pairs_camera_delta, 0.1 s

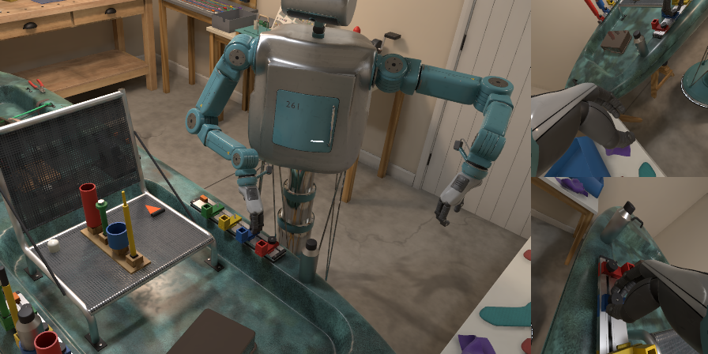R -36 160 1621, -6 83 55, 25 54 -80, 20, tips 16 28 124, 24 62 125, 7 64 126. L 514 103 1382, 18 70 69, 77 -54 34, 40, tips 15 -19 124, 24 -74 125, 6 -74 126. Base. Camera 1066, 6 -83 -55

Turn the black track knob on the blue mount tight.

R: position x=-2 y=-1 z=+1 rotation rx=+1.0 ry=-11.0 rz=-6.8 grip=+1 thumb thumb_x=+0 thumb_y=-1 thumb_z=+0 index index_x=+0 index_y=+1 index_z=+0 middle middle_x=+0 middle_y=+1 middle_z=+0 | L: position x=-1 y=+0 z=+0 grip=-1 thumb thumb_x=+0 thumb_y=-1 thumb_z=+0 index index_x=+0 index_y=+0 index_z=+0 middle middle_x=+0 middle_y=+1 middle_z=+0 | base forward=+0 left=+0 turn_left=+0.0
